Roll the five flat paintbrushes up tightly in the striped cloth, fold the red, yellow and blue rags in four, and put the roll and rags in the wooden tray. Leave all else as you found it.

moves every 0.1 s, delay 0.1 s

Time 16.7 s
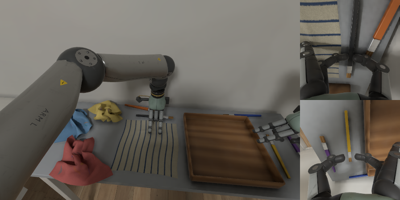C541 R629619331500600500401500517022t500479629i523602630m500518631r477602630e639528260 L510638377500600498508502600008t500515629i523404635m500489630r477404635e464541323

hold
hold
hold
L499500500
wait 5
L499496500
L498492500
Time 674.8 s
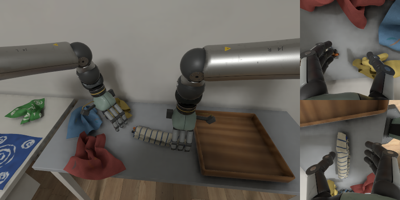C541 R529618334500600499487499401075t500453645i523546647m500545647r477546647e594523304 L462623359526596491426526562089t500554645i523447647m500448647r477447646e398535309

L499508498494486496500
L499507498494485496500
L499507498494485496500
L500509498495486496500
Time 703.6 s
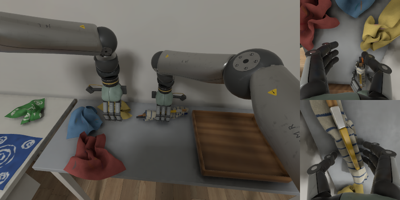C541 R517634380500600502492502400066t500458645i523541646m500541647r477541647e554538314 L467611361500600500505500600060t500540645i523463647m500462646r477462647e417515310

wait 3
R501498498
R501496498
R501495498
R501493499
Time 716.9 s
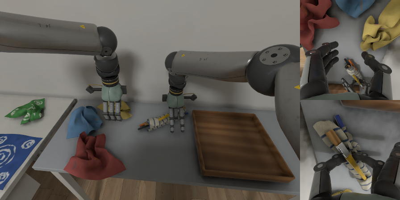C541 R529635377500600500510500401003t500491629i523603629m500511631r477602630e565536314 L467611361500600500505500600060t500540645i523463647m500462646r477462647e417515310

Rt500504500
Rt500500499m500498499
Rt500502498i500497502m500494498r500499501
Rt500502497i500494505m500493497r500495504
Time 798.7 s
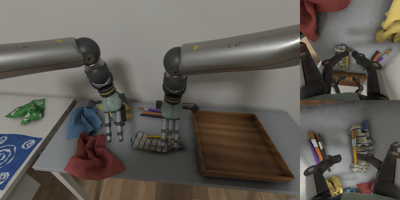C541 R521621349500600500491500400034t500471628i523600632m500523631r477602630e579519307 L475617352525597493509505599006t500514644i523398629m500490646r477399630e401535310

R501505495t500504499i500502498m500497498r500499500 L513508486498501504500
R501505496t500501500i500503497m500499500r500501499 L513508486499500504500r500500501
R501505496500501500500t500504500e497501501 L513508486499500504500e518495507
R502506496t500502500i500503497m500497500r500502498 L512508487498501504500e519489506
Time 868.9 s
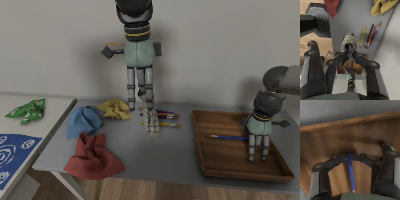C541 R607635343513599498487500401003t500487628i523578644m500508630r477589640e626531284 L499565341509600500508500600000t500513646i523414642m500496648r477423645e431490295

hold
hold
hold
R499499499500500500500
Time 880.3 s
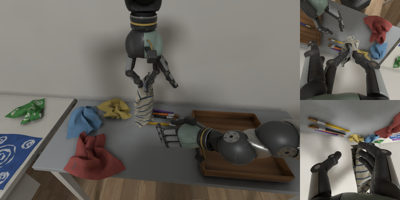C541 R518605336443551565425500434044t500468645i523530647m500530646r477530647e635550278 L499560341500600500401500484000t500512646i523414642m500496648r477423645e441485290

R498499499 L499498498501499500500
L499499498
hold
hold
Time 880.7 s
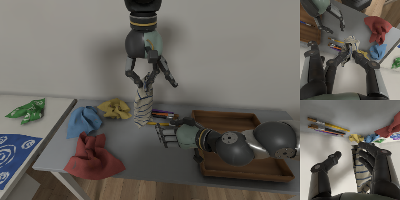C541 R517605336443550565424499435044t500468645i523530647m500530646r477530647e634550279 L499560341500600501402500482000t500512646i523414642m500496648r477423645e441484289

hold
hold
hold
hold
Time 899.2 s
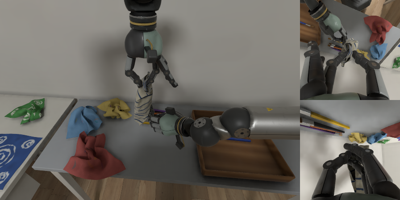C541 R506609350443550565425501434000t500496645i523494644m500508649r477494644e622550293 L499560341500600500401500484000t500512646i523414642m500496648r477423645e440484289

R511492496499493499500 L495504499500514498500
R512491495499491499500m500486494 L495504499500516498500
R512491495498491498500 L494505498501516498500
R513491495498491498500e511490485 L494505499501516498500e491499498
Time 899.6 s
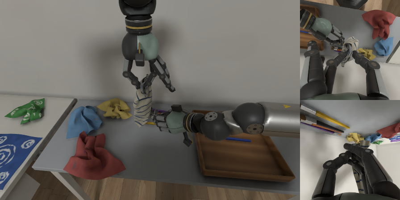C541 R510606348438552558432500427000t500496645i523494644m500508649r477494644e628548287 L497562341502600500400502504000t500512646i523414642m500496648r477423645e437485289

R512491495498491498500 L494505499500517498500
R511490496499491498500t500498500i500510503m500496497r500510503 L494505499500517498500
R511490496499491498500 L495505499500516498500
R510490496498491498500t500499500 L495505500501516498500
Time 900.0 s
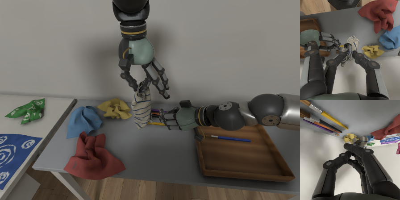C541 R516603347432555548442501418000t500495645i523496644m500508649r477495644e633545281 L495565341505600500405505529000t500512646i523414642m500496648r477423645e433485289

R509488496498492498500t500502499 L495506500501516498500
R508487496499493497500t500503499i500501500m500496498r500501500 L494506499500517498500
R507487496499493496500 L494506499501517497500e488508507
R506486496498493496500t500503499i500499500 L495507499502516496500e484510507
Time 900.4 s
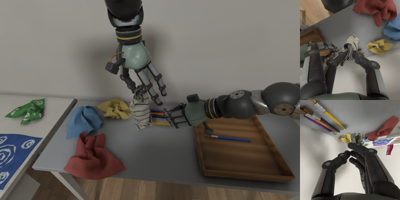C541 R520598345429559539453501412000t500493645i523504647m500507648r477503647e635542276 L493567342508600499415507552000t500512646i523414642m500496648r477423645e429485289

R504485496498493496500t500503499 L495507499503515496500
R503484496499493496500 L494507499503516496500
R504485496499494496500t500502499 L495507498503516495500
R504484496499494496500 L495508499503516495500
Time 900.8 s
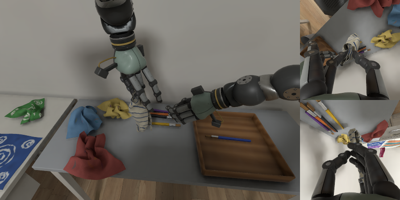C541 R523592343429563530462501407000t500494645i523503647m500508648r477503646e635538275 L492570342514599501431509571000t500512646i523414642m500496648r477423645e422488290

R503485496499493496500e496486501 L495508499503515495500
R504485496499493496500 L495508499503515495500
R504485496498494496500 L495508499503516496500
R504484496498494496500 L495508499503516496500e485513507
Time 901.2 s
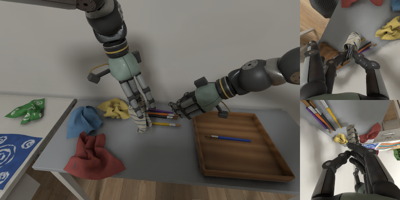C541 R525586342430568522472502404000t500494645i523503647m500508648r477503646e634532275 L490574342521598501450510586000t500512646i523414642m500496648r477423645e415491290

R504485496499493496500 L496508499503516495500
R504485497499493496500 L495509499503516495500
R504484496499493496500 L495509499504516495500
R504484495499494496500 L496508499503515495500
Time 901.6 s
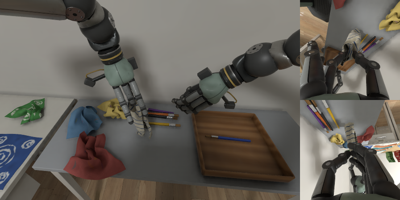C541 R527580341432572514481501402000t500494645i523503647m500508648r477503646e632528275 L488578342528596500473508596000t500512646i523414642m500496648r477423645e409496291

R503486496499494496500m500496499 L496506499503514496500
R503489497499495497500 L496506499503512497500
R502491497499496498500 L498504499502509498500e495510506
R501495498 L499502499501505499500e496510507
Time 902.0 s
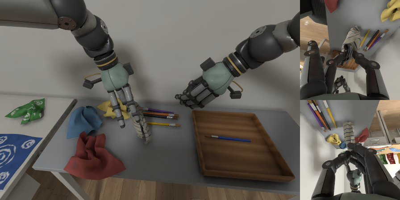C541 R529574339435576507490501400000t500494645i523503647m500508648r477503646e629523276 L487582342533594498494504600000t500512646i523414642m500496648r477423645e404499292

R500497499
Rt500501499
R500499498
Rt500502499
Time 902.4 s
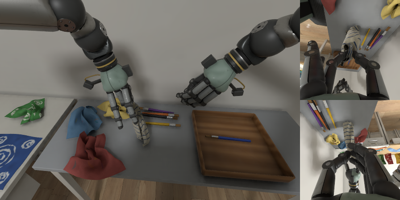C541 R529572339436576505492500400000t500493645i523503647m500508648r477503646e629522276 L486582342534594497499503600000t500512646i523414642m500496648r477423645e403502293

Rm500496498
Rr500499500
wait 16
Rm500497499
hold
hold
hold
hold
hold
hold
hold
Lt500482491i500497498m500527484r500499500
Lt500495496i500493495m500511492r500492496
Lt500517500i500492495m500481499r500483491
Lt500531500i500487490m500463499r500481489
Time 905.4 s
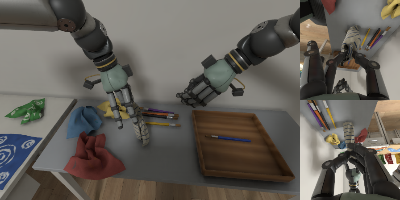C541 R529572339436576505492500400000t500493645i523503647m500508648r477502646e629522276 L486582342534594498499503600000t500513646i523412641m500496648r477421644e403501293

Lt500532500i500491493m500461500r500485489
Lt500521499i500494495m500475499r500490492
Li500495495m500490499r500496496
hold
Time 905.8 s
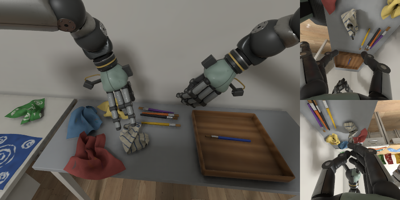C541 R529572339436576505492500400000t500493645i523503647m500508648r477502646e629522276 L486582342534594497499503600063t500541646i523401633m500460647r477402633e403501293

Li500497497r500496496
Lr500496496
Lr500496496
hold
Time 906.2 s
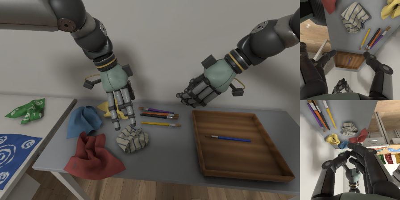C541 R529572339436576505492500400000t500493645i523503647m500508648r477502646e629522276 L486582342534594498499503600069t500545645i523398629m500457647r477402633e403501293

hold
hold
Lr500494494
hold
Lr500496496
Lr500496496
hold
Lr500496496
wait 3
Lr500496496
R499498499500500499500 L498500499
R498496499 L496500499
R496491499500500498500 L491501500
R494485500500500497500 L485502500r500496496
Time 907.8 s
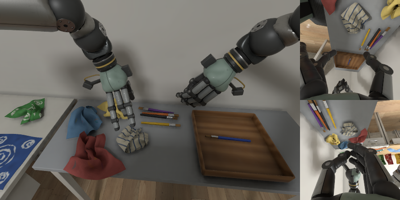C541 R529572339436577505492500400000t500493645i523503647m500508648r477502646e628521276 L486583342534594498499503600069t500545645i523398629m500457647r477402633e403502293

R492480500500500496500 L480504500
R490477499499499495500e482478505 L477507501e485513499
R490475500499500496500 L477509501500501497500e480520500
R490475500500500497500 L481511501500502492500r500496496e473525497
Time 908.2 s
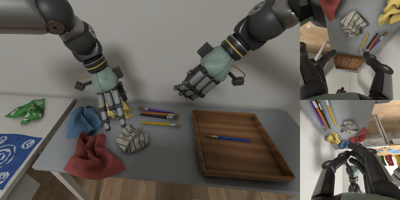C541 R526564339441580504493500400000t500493645i523503647m500508648r477502646e623514278 L478585343534594498499503600069t500545645i523398629m500457647r477402633e397505291

R490474499 L485514501500503488500e469533496
R490475499 L489515500500503486500e469537495
R491474500 L490517500500502485500
R491475500 L490517500501502485500r500496496
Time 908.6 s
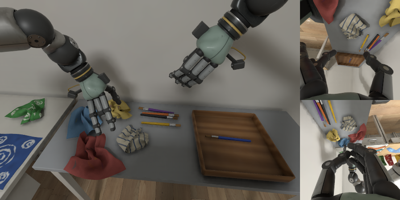C541 R522553339443582504493500400000t500493645i523503647m500508648r477502646e617507278 L471591343549587496503503600069t500545645i523398629m500457647r477403634e384518289

R492476500 L491517499501503485500
R493478499 L492515499500503487500e484530493
R494482499 L494512500500502490500e488526495
R496488499 L497508500500501493500r500496497
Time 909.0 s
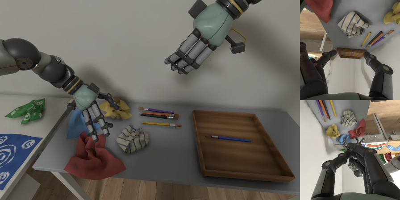C541 R518543340443582504493500400000t500493645i523503647m500508648r477502646e612502279 L468598344566575495507501600069t500545645i523398629m500457647r477403634e375532284

R499493499 L499504500500500496500
R501497499 L500501499500500498500
Lr500496496
hold
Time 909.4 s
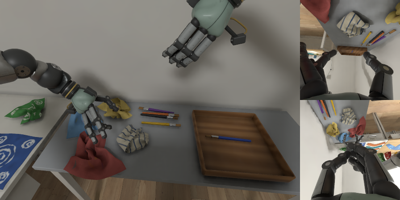C541 R517540340443582504493500400000t500493645i523503647m500508648r477502646e610500278 L466600344571570494508500600069t500545645i523398629m500457647r477401632e373536283

Lr500496497
Lr500498498
Lr500497497
hold
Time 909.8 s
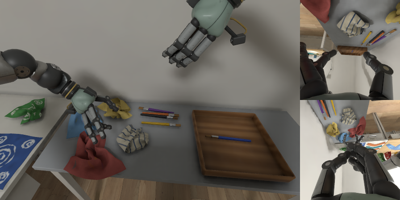C541 R517540340443582504493500400000t500493645i523503647m500508648r477502646e610501278 L466600344571570494508500600069t500545645i523398629m500457647r477399631e373536282

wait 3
R502499498 L502499499
hold
Rm500496499
R501500499
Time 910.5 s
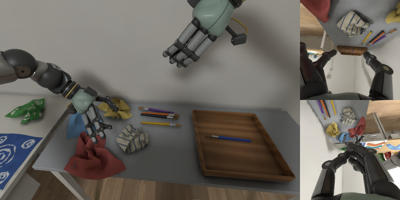C541 R517540340443582504493500400000t500493645i523503647m500508648r477502646e611501278 L467600344571570494508500600069t500545645i523398629m500457647r477397629e373536283

Rm500496498
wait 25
Rt500502499
hold
hold
hold
hold
R500504499500500499500m500497499 L500499499500500501500
R499510500500500497500t500497499i500504500m500501499r500505500 L500499499500500502500
R497521501499500494500t500486501i500515501m500512500r500515501 L499500500501500504500
R495530502499500492500t500478500i500521500m500520499r500521500 L498500500501500506500
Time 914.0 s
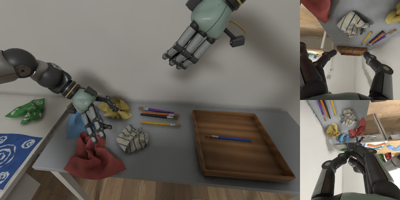C541 R517542340445583504493500400000t500493645i523503647m500508648r477503646e610501279 L466600344570571494508500600069t500545645i523398629m500457647r477397629e373536283

R493539503499500490500t500479500i500518500m500519500r500519500 L497501500501500508500
R493543503499500489500i500514500r500514500e480499515 L497501501501500508500
R493545503500500489500t500493500i500508500e478499516 L498501501501500508500
R493546504500500489500 L497501501501500509500
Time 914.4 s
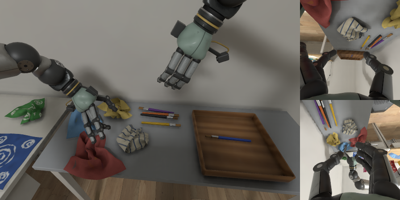C541 R515558342457590503493499400037t500472645i523524647m500527647r477524647e603500284 L465601344562578495508500600069t500545645i523398629m500457647r477397629e375533285

R493545504499501489500t500500501m500500499 L497501501501500509500
R493545504499501488500t500501500 L497500501501500509500
R493544503499500488500t500501500 L498501501501500508500
R493545503499500488500 L497501500501500509500
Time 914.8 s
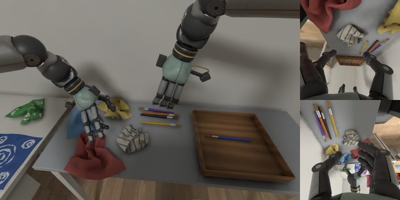C541 R511579344473596502492500400041t500470645i523528647m500528647r477528647e591502293 L463602345552585496508500600069t500545645i523398629m500457647r477397629e379528288

R493544504500500489500e464510518 L497501500501500509500
R493545504500500489500e462512517 L498500501501500508500
R494540503500500490500e465514516 L498500501501499508500
R495534502500500491500e468514514 L498500500501499507500
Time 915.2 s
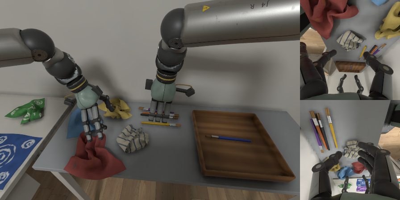C541 R508599346490600500492500400040t500470645i523528647m500528646r477528647e576506301 L462603346541591497508500600069t500545645i523398629m500457647r477397629e383524291

R497524501500500494500e476511510 L499500500500500505500
R499514501500501497500 L500500499500500503500
R500506500
R501501499500500500500
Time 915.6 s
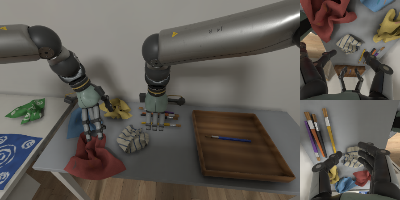C541 R507611347500600500492500400040t500470645i523528647m500528646r477528647e566511305 L461604346534594497507500600069t500545645i523398629m500457647r477397629e386521292

hold
L501499499
hold
Lt500505501i500504503m500495501r500504503
Lt500515503i500512510m500486502r500513510
Lt500524501i500522514m500476501r500522514
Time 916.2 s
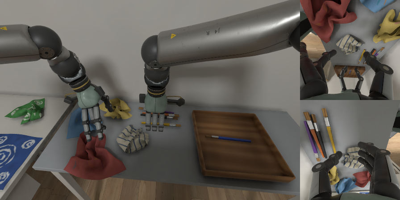C541 R507611347500600500492500400040t500470645i523528647m500528646r477528647e566511305 L461604346534594498507500600071t500545645i523399630m500456647r477398630e386521293

Lt500526499i500524514m500475499r500524514
Lm500483498
Lt500510498
Lm500497499
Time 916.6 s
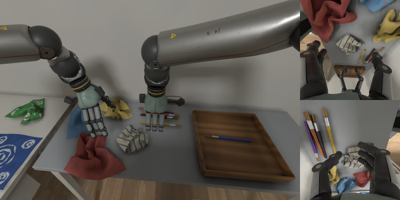C541 R507611347500600500492500400040t500470645i523528647m500528646r477528647e566511305 L461604346534594498507500600125t500572646i523423645m500429648r477423645e386521293

hold
Rt500502500i500498500m500499500r500498500
R501500498500502500500t500505500i500495500m500496500r500495500
R501500498499504500500
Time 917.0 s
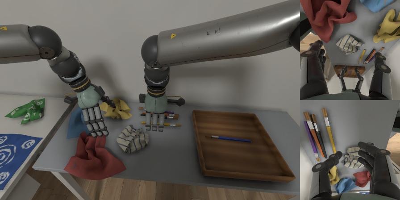C541 R507611347500600500492500400040t500471645i523528647m500528646r477528647e566511305 L461604346534594498507500600126t500576645i523425646m500426647r477426646e386521293

R502500498498507501500t500501500i500499500m500499501r500499500
R502501498497510502500t500504499i500498499m500499500r500498499
R503502497496513502500t500501500i500499500m500498500r500499500
R502501497496515503500
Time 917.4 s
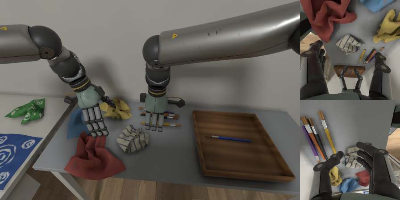C541 R507612346499600497482497402034t500474645i523524647m500526647r477524647e567513306 L461604346534594498507500600126t500576645i523425646m500426647r477426647e386521293

R502502497496516503500
R503502497495516502500
R503502496495515502500
R502502497496516503500
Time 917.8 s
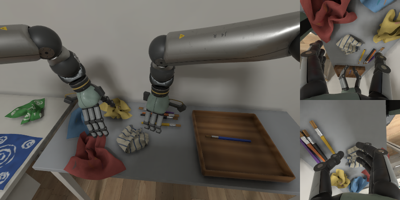C541 R508613345494599491460489409031t500475645i523523647m500524646r477523647e571517308 L461604346534594498507500600126t500576645i523425646m500426647r477426647e386521293

R503502497496516503500
R503502496495515503500
R503502496495516503500
R502503497495516503500
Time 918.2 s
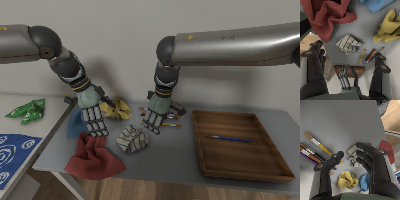C541 R508614344487598486440481422031t500475645i523523647m500523646r477523647e576521309 L461604346534594498507500600126t500576645i523425646m500426647r477426647e386521292

R502502497496515504500
R502503497496515505500
R502502497497515506500
R502503497498515507500e524513497
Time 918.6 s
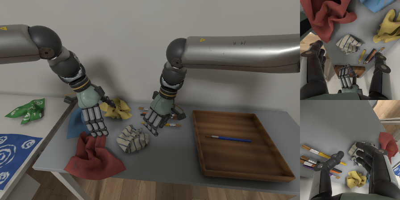C541 R508615343478596483425472440031t500475645i523523647m500523646r477523647e584527309 L461604346534594498507500600126t500576645i523425646m500426647r477426647e386521292

R502503497498514507500
R502503497498514508500
R502503497498514508500
R502503497498514508500
